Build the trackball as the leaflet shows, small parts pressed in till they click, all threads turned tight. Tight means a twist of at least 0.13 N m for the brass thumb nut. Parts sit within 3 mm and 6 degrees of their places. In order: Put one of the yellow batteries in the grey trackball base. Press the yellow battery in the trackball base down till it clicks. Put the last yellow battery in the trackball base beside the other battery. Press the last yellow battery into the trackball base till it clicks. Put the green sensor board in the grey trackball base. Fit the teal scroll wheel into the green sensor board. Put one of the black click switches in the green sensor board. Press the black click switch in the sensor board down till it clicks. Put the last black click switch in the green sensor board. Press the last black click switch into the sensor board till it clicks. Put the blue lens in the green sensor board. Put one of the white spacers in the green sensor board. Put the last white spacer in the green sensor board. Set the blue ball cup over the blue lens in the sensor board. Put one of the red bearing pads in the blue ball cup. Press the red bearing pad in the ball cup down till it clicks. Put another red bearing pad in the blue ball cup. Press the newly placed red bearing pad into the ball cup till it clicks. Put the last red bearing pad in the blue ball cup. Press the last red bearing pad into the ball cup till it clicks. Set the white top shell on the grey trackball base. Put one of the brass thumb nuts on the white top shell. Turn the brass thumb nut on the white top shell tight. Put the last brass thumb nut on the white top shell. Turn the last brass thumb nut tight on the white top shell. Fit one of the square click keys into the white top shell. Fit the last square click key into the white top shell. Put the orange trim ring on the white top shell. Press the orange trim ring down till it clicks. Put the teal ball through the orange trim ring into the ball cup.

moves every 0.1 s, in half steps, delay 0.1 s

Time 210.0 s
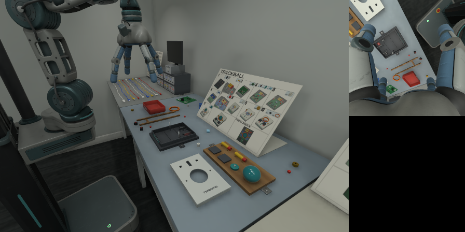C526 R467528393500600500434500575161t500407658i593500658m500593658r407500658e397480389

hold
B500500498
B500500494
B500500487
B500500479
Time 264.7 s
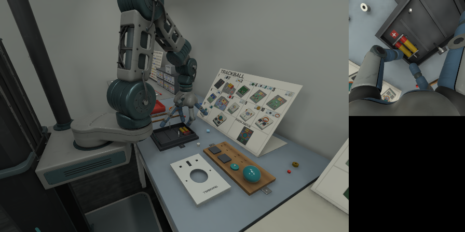C526 R511591421500600500454500589029t500475657i623500639m500523656r377500639e478477379

R481500605500494500500r499500499
R480500607500494500500
R482498606500494500500
R484498607502494501500
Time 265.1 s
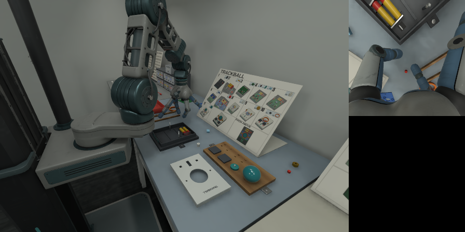C526 R506590443500600499451501587034t500474657i624500638m500526657r376500638e479479393

R490500608502494501500
R495500608501494498500
R502500607501494498500
R507498608
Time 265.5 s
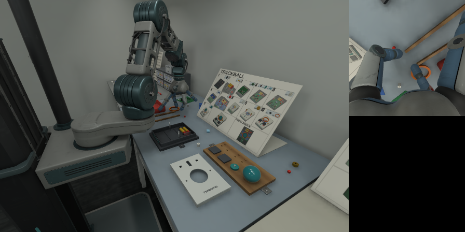C526 R504590467500600499447501585034t500474657i624500638m500526657r376500638e480483411

R512498606503496499500
R516500608503494499500
R518500607
R521500606501496498500
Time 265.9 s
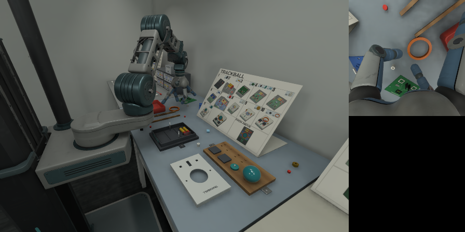C526 R507590490499600499444500583034t500474657i624500638m500526657r376500638e482491428

R522500604501494498500
R524500605
R525500603503496499500
R520502594503496499500
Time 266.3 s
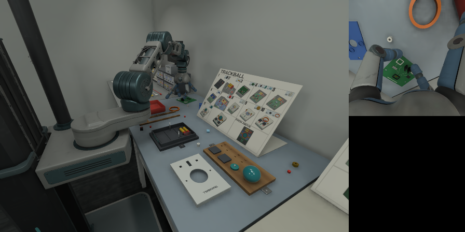C526 R511590512499600499442500581034t500474657i624500638m500526657r376500638e483505447

R513514566
R508526536501498498500
R506518514
hold
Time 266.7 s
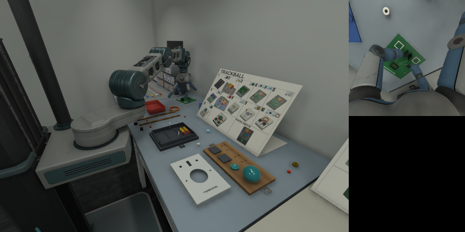C526 R513593524499600499440500580034t500474657i624500638m500526657r376500638e482521460

hold
hold
R496514500t500501500
R492528498503500499500t500506498i499500501m500491497r501500501
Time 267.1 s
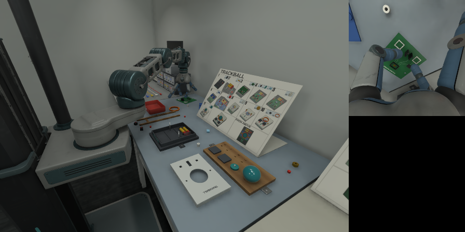C526 R514593525500600500440500580034t500474657i624500638m500526657r376500638e482522461

R495530497t500503500i500500499m500497500r501500500
R499524497t500507497i499500501m500488495r502500501
R500516500t500498501i501500499m500502501r499500499
R499506502t500498501m500503502
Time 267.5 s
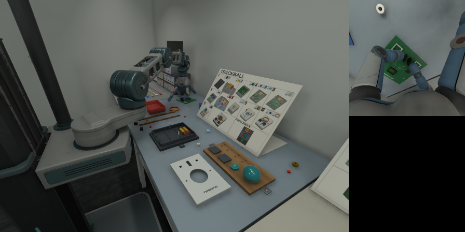C526 R513599524500600500440500580020t500480656i623500639m500519655r377500639e482521460

hold
hold
R500500500t500504500m500496500
Rm500495500
Rt500504500m500495500
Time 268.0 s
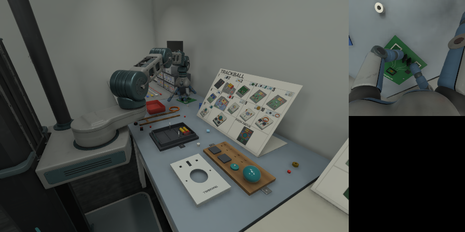C526 R513600525500600501440499580026t500477657i624500638m500523658r375500638e482522460

Rt500504500m500495500
Rt500504500m500495500
Rt500505500m500495500
Rt500503498m500494497r501500501
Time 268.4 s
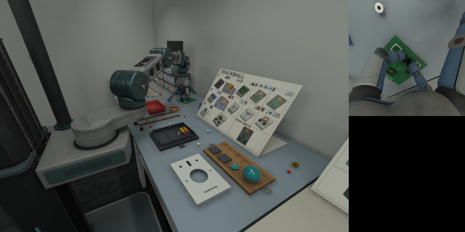C526 R513600524500600501440499580016t500482658i624500638m500517658r375500638e482522460

Rt500510494i497500503m500483490r506500505
Rt500517489i493500506m500473482r507500506
Rt500518489i493500506m500472481r507500506
Rt500518490i493500506r507500505
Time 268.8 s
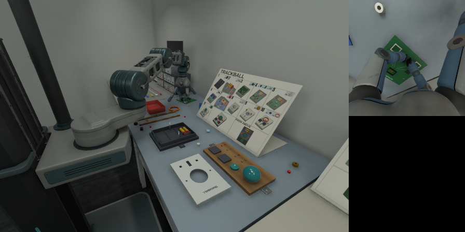C526 R513600524500600501440499580012t500484656i622500640m500515657r380500641e482522460

Ri493500505r507500505
Ri493500505r507500505
Ri493500505r507500505
Ri493500505r507500505
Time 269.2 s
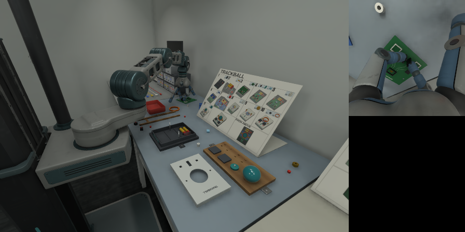C526 R513600524500600501440499580012t500484656i613500647m500515657r388500647e482522460

Ri493500504r507500504
Ri496500502r507500504
R500498500
R500494500i496500502r505500503
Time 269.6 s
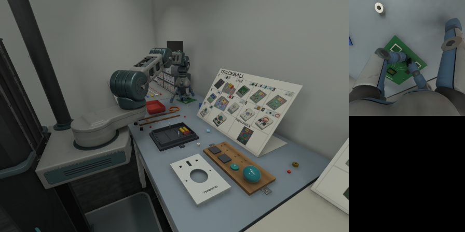C526 R513600524500600501440499580012t500484656i605500652m500515657r396500653e482522460

R500492500
R500490500i495500503
R500486500
R500486500
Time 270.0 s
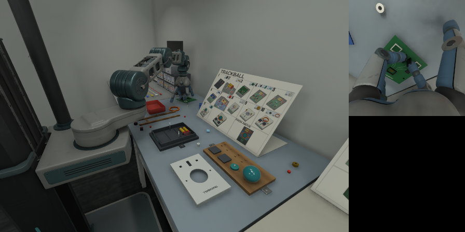C526 R513598525500600501440499580012t500484656i601500654m500515657r401500655e482521460

hold
R500498500
hold
hold
R498484490
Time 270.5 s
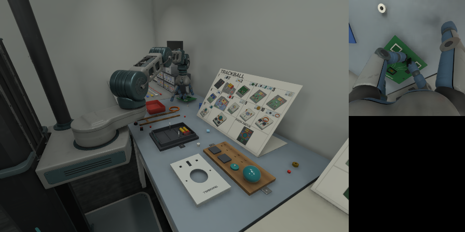C526 R513597525500600501440499580012t500484656i599500656m500515657r401500656e482521460

R495472479
R488472451500502500500e504438450
R480482422500504500500e503420425
R478486400500504500500e499416411
